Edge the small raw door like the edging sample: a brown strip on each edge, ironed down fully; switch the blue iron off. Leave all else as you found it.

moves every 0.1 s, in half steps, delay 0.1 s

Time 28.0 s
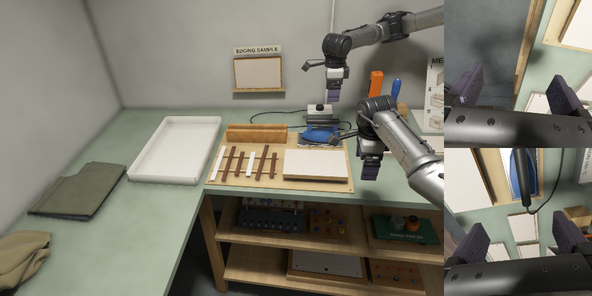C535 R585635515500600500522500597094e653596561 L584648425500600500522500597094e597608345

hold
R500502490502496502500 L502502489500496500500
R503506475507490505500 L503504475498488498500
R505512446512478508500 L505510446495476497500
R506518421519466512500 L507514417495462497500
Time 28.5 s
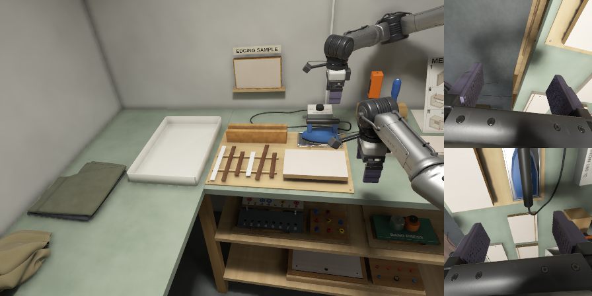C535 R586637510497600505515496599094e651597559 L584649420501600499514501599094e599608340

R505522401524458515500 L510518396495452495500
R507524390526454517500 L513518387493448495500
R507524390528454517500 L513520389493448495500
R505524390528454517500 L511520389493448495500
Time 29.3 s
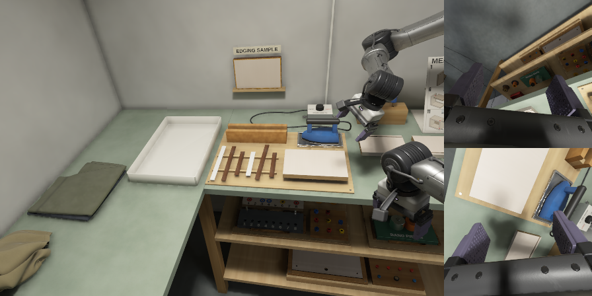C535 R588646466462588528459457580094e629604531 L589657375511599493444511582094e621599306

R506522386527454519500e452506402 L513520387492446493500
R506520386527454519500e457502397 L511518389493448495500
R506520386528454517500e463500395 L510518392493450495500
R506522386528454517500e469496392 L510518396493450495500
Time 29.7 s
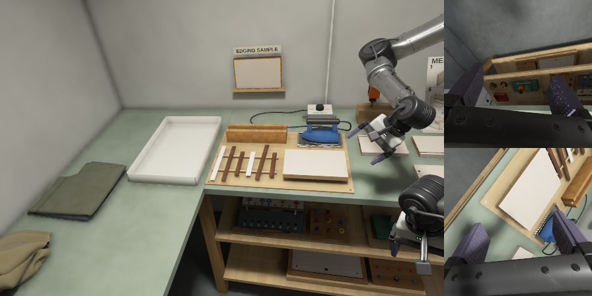C535 R590651442441576528443437553094e620605510 L591661351517598494418518555094e631589294

R506522386526454517500e475494395 L510516414495458497500
R505520390524456515500e482492397 L507510439498472498500
R506516411521462512500 L503506467498484498500
R505510436514474509500 L501502487
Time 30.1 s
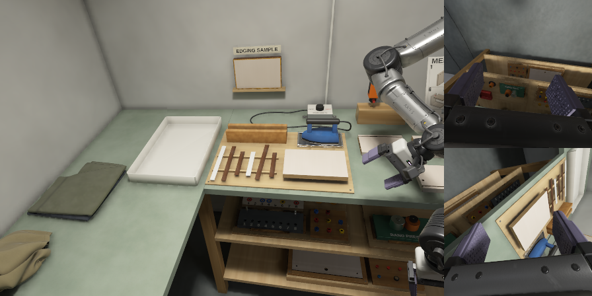C535 R591655420426564520440423522094e616604489 L593663337520598495408521534094e637582289

R503506467507486505500
R501502487502494502500
R500502498
hold
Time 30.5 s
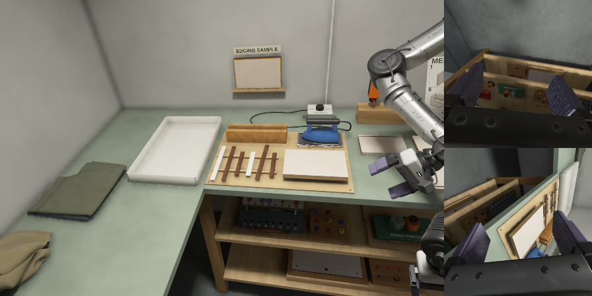C535 R591656415423562518440421515094e616603485 L593664337521598495408521534094e637582289

hold
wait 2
Re502492498 Le498496502
Re503488497 L500502500e499492504
R500502500e505488497 Le497490505
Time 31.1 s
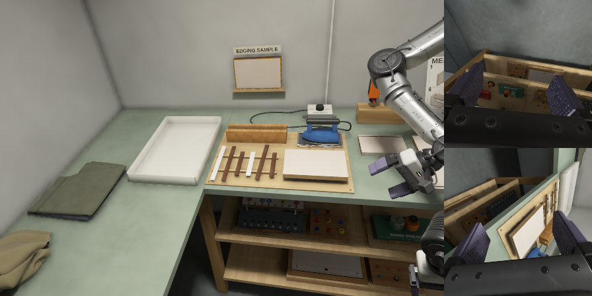C535 R591655416423562518440421515094e616602485 L593663337520598495408521534094e637582290

Re507490496 Le497490505
Re507486494 Le497488507
Re509482494 Le498486509
Re511480494 Le496484509
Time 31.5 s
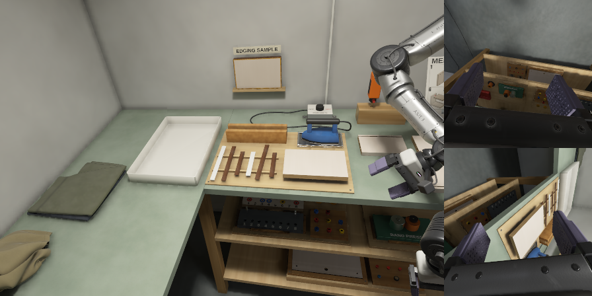C535 R591656416423562518440421515094e618599484 L593664337521598495408521534094e636579291

Re513478493 Le496484511
Re512478491 Le496484511
Re512478491 Le496482511
Re514478491 Le496482511
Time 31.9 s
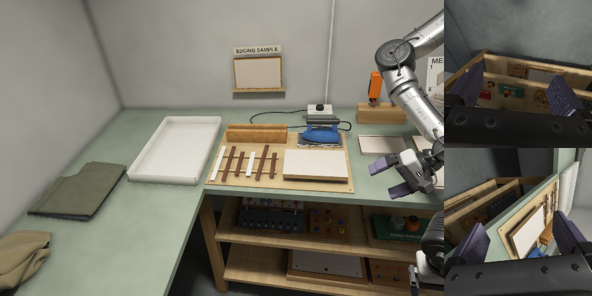C535 R591656416423562518440421515094e621595482 L593664337521598495408521534094e635576293

Re514478491 Le497482513
Re514478491 Le497484513
Re514478491 Le497484513
Re516478488 Le497484515
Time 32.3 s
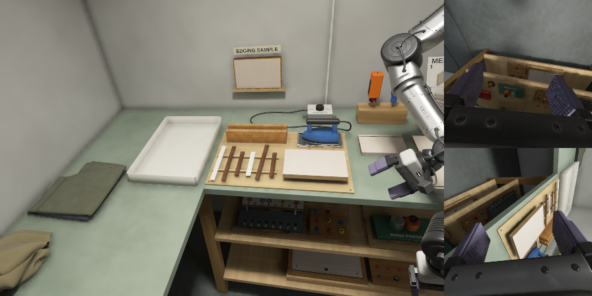C535 R591656416423562518440421515094e624590480 L593664337521598495408521534094e634572296

Re516476488 Le497482515
Re518476488 Le497482515
Re517476486 Le497482517
Re517476486 Le497482517
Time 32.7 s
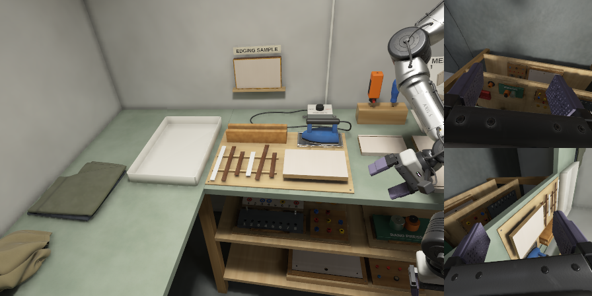C535 R591656416423562518440421515094e627585477 L593664337521598495408521534094e634569299

R500498500e517478486 Le497484517
Re514482489 L498498500e499488513
Re510484492 L500498500e500490510
Re509488492 Le500492508
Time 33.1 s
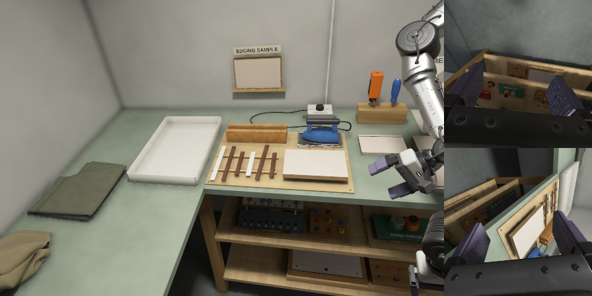C535 R591656416423562518440421515094e630581475 L593664337521598495408521534094e633566302

L500498500
R500498500e503494497 Le499494504
hold
hold
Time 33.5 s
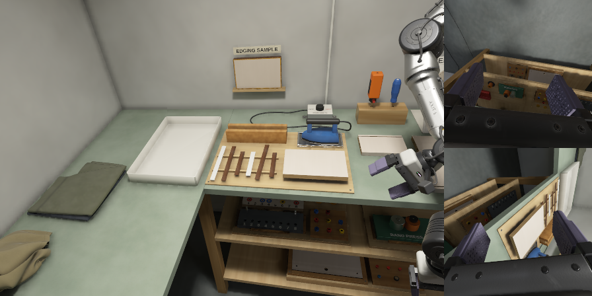C535 R591656416423562518440421515094e631580474 L593664337520598495408521534094e633565303

hold
hold
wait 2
B501500498
B504500493
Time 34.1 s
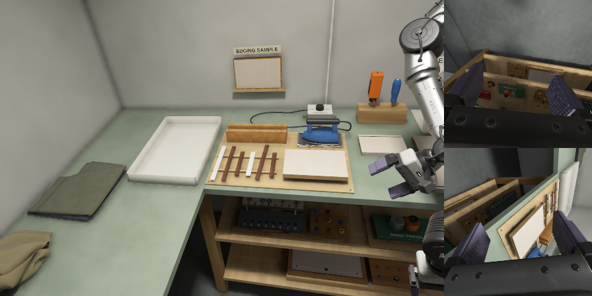C535 R591656416423562518440421515094e631580474 L593664338521598495408521534094e633565303

B508500486
B512500479
B516500473
B519501467
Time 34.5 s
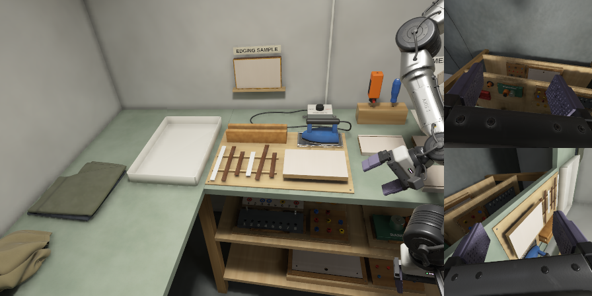C535 R586656422424562522441421519094e629580479 L584664344520598494410521539094e622565308

B523502461
B528502455
B533503450
B537505445
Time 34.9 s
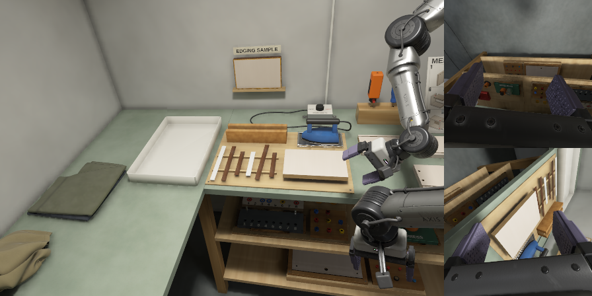C535 R575656438428562531444421526094e625580488 L563664361519598492416521550094e596565320

B541508440
B545510435
B549513431
B553517426
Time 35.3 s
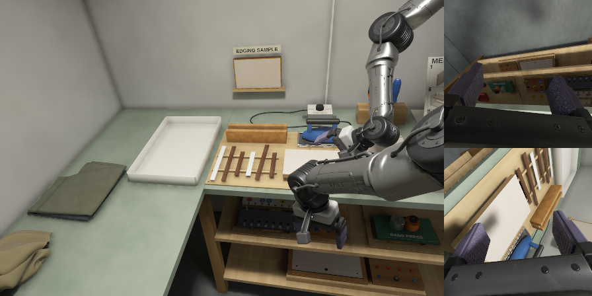C535 R560656462435562544450421536094e618580502 L534664388517598488427521565094e559565342

B556522423
B559526420
B560531418
B561536415
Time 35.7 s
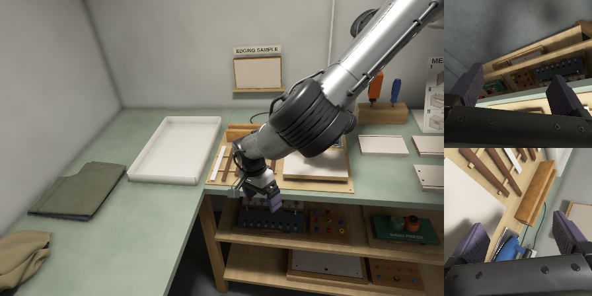C535 R543655490446562558459421546094e609580516 L501664425514598485443521580094e515565373

B561541413
R500500500 B560546411
B557551411
B554555411
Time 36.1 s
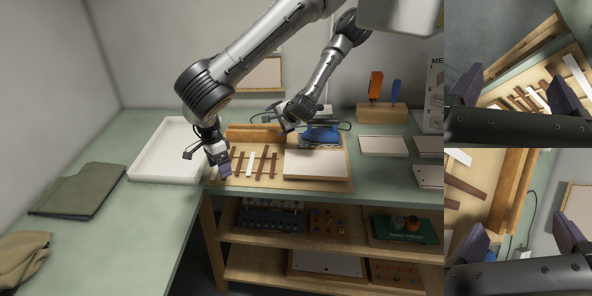C535 R528655519463562569472421555094e599580527 L470664466510598481465521591094e471565413

B551558410
B547560411
B542562412
B536563413
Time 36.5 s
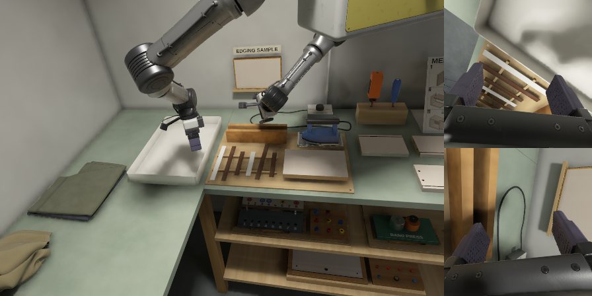C535 R518655544482562576487421560094e588580534 L449664508505598479490521597094e436565456

B531562415
B526561418
B521559420
B516556424
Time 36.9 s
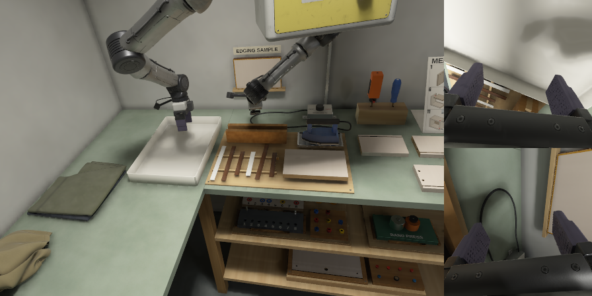C535 R513655561500562579502421562094e579580535 L437663543500598479513521597094e413565496

B512552428
B508548431
B505544435
B503540441
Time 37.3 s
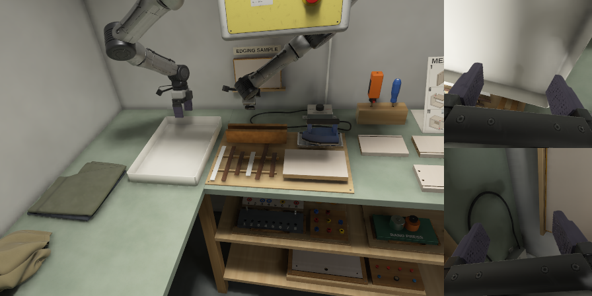C535 R514655571516562577514421560094e573580532 L436664568495598479532521592094e402565527

B501535446
B499531451
B498526456
B498522462
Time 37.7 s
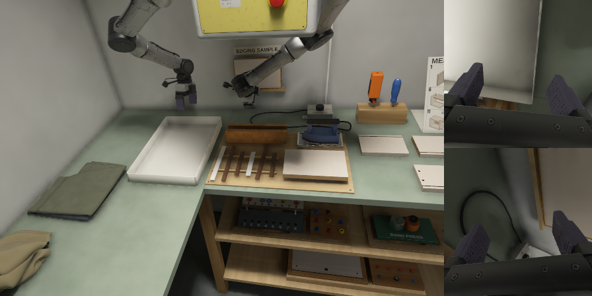C535 R516656575527562574523421557094e569580528 L438664583493598480545521587094e399565547

B498518468
B498514474
B498510481
B498507488
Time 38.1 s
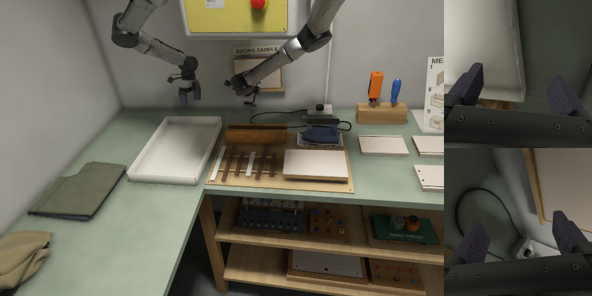C535 R518656576533562571527421555094e567580525 L441664590491598481552521583094e400565558

B499504494
hold
hold
hold
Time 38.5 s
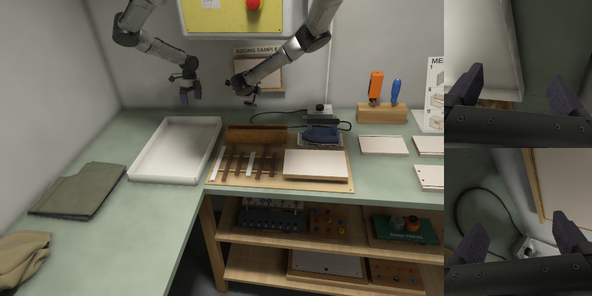C535 R519656576534562571528421555094e567580524 L442664591491598481553521582094e400565559

hold
hold
hold
R506502480502500500476e516512488 L504500483500506500460
R513504456504498499500e533528471 L512500463502514498460
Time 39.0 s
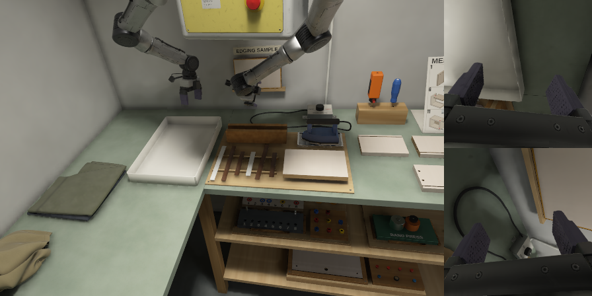C535 R519655576534562571528421555094e568581523 L442664591491598481553521582094e399565559

R524508419505496497500e553544450 L524504431503524495460
R533508395509494496500e560542444 L531504407503534493460
R538508379511494496500e561540440 L536504392503540493460
R539510375511494496500e560550418 L537504388503542493460
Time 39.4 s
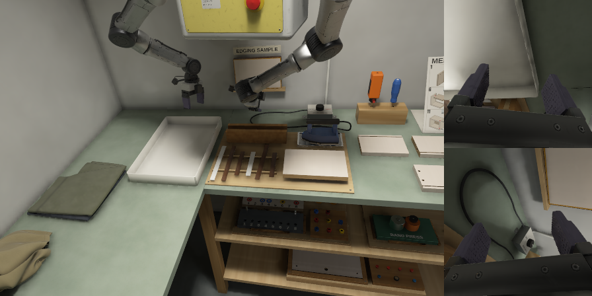C535 R524657558533557575524418552083e580589513 L447664576491598485569517570070e396564555

R536510372511494496500e560560389 L539504385505542493462
R538510369511496496500e558556377 L540504383505542493500
R538510371511496496500e553548366 L540504383503542493500
R540510373513494495500e550540359 L539504385503542493500
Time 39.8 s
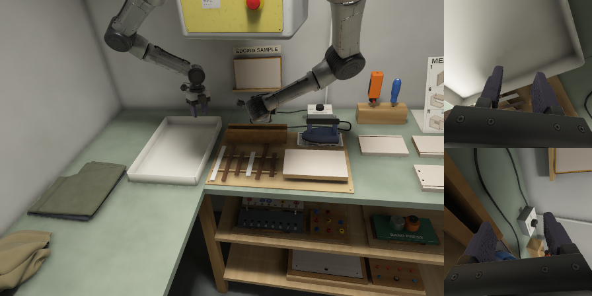C535 R531658533531551580520414546070e591600489 L455665552492599491588512547034e395569550

R540510371513494495500e543526358 L539504385503542493500
R538510369511494496500e536514363 L541504385505542493500
R538508371511494496500e531504377 L541504385505542493500
R538508371511494496500e528496382 L539504385503542493500
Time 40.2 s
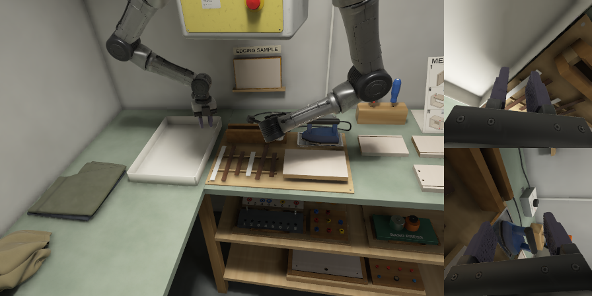C535 R539660506529543585516410540070e600603461 L463665528495600496598506519028e399577543

R538508371511494496500e523492397 L539508385503538493500
R536510374511494496500e517486398 L539514387503534495500
R539510375511494496500e513484407 L537522388503526495500
R538510373511494496500e507478407 L538530392501520496500
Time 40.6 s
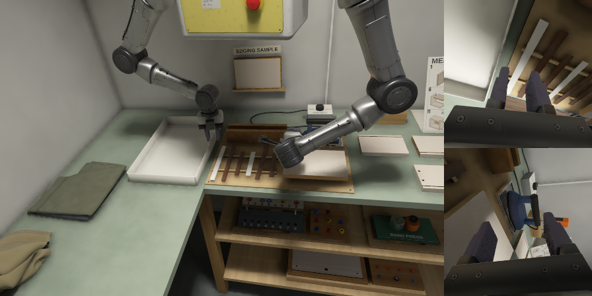C535 R547662480527535590511406533070e604601440 L472668505498600499600502492028e406588534

R537512378511494496500e499480418 L535534396502514498500
R533518389511494496500e488482423 L532534403500512498500
R527540427511494496500e471498451 L525526425500508498500
R522560467511496496500 L515516454500506500500
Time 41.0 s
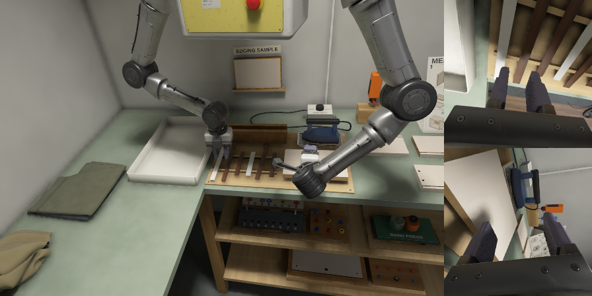C535 R555665456523526594507404526070e601598425 L479674484500600500598500482028e415597522

R511564502508498498500 L506508480
R505550513504498499500
R502528510
hold
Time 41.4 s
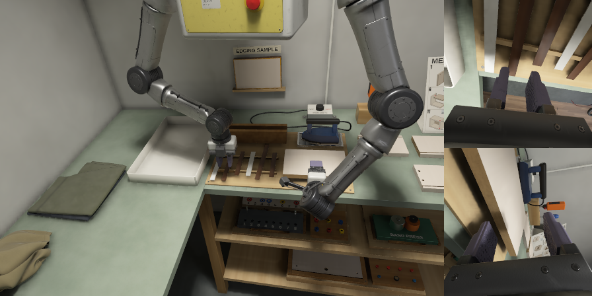C535 R557677455521521595505402520070e593601426 L480676479500600500598500480028e416599520

hold
R500500500
hold
R502502508 L497510503500502500500
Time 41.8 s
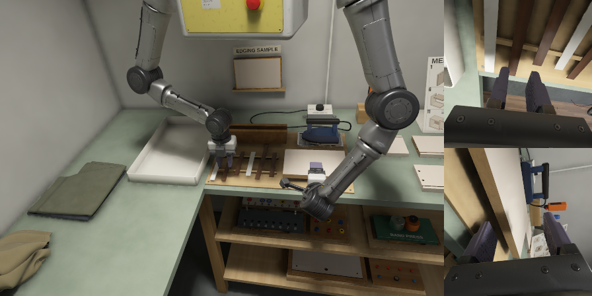C535 R557677455522521595505402521070e593601427 L480676479500600500598500480028e416599520

R503504516502500498500 L495522503
R506506529 L493538504500504500500
R508508539 L492548502
R512510547 L496550501
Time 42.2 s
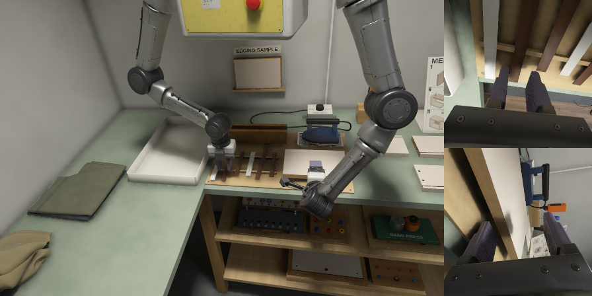C535 R558678460522520595504402520070e593602429 L479683480500600500598500478028e418599519

R512510547 L500542500500502500500
R508508535 L500528500e515506501
R505504523 L498514500
L500506500
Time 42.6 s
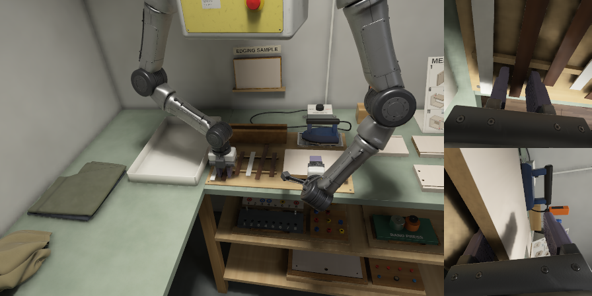C535 R560680468522520595504402520070e595603433 L478690480500600500597500477028e420601518

R500500502
hold
R500500500
R500500500500500500460 L500498502500500500472
R500500500500500500460
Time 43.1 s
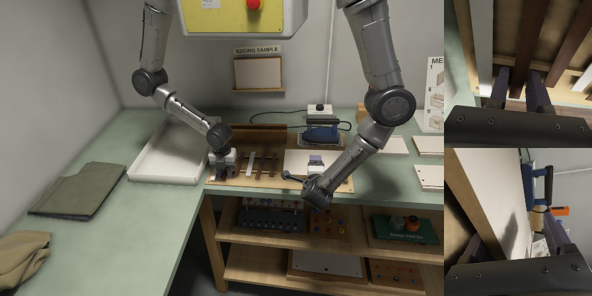C535 R560680468522520595504402520070e595603433 L478690480500600500597500477028e420601518

R500500500500500500460 L500500500
hold
hold
R500500500500500500460
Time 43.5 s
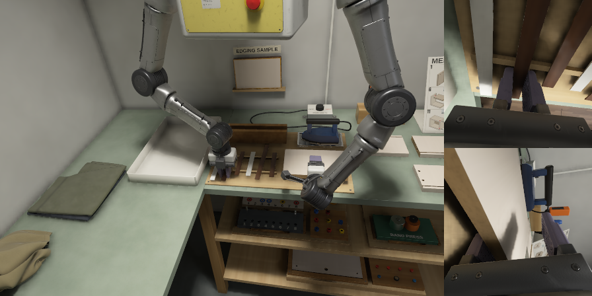C535 R560680468522521595504402520056e595603433 L479690480500600500597500477017e420601518

R500500500500500500460
R500500500500500500460
R498498502500500500466
hold
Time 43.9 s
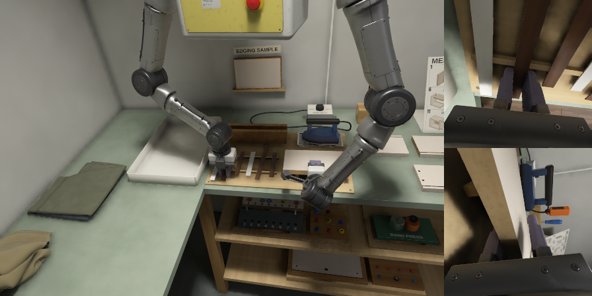C535 R560680468522520595504402520023e595603433 L479690480500600500597500477017e420601518

R500500500
hold
R500498498 L500500500
R500490498496500501500 L500492500
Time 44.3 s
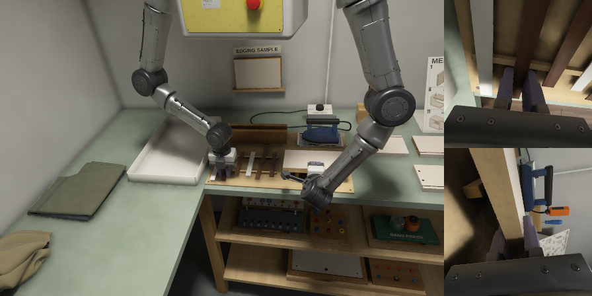C535 R560680469522520596504402520018e595603433 L478690480500600500597500477017e420601518

R496478501494498501500 L500478500
R493460504490498502500e545482501 L496458501500504500500
R488446509486500503500e553478501 L490442502502510500500
R477438519478502505500 L476428503502518500500
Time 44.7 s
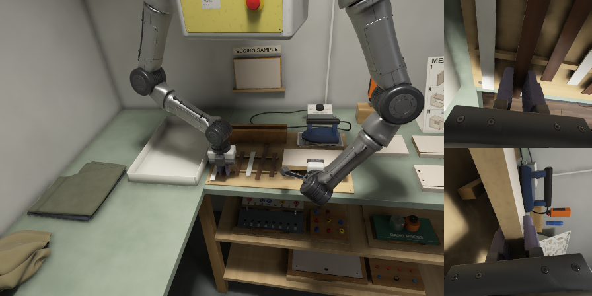C535 R559675469521528594506404527018e603599432 L478683480500600500597500475017e417599520

R468438531471500506500 L468420503500526500500e460472533
R459440546465500509500 L462418504500532500500e461468539
R454442555463500510500 L463422508500532500500e465468536
R451444558461500510500 L470440504500524500500
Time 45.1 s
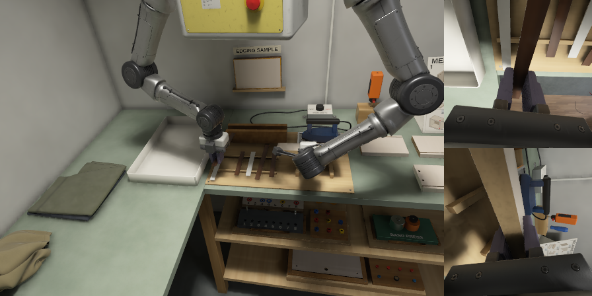C535 R552662476520550584511414549018e612595434 L471667481500600500591500458017e409592527

R449444556459500511500 L480462502500516500500
R451442556459500511500e496512540 L492482500500510500500
R451442556459500511500e486518550
R453448559461500508500e476522558 L500498500
